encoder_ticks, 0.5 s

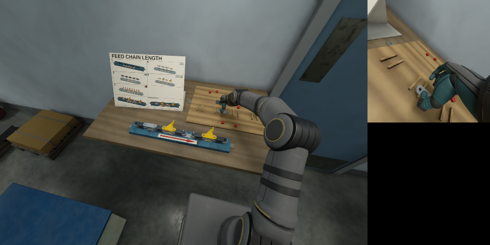R joints 10 46 24 78 -16 21 11, 649 110 910, 1 17 -98, 99 12 3, 20, tips 14 16 91, 14 62 92, 5 36 62. Torso joints 536. Base. Head 13 50. Camera 15 176 1504, 62 14 -77, 23 -97 0
2163,2571,2324,2936,1861,2281,2170,20,14,16,91,14,62,92,5,36,62,536,0,0,2048,2197,2620

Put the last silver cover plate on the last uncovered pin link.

2190,2604,2340,2915,1863,2271,2137,21,14,16,91,14,62,92,5,36,62,536,0,0,2048,2197,2620
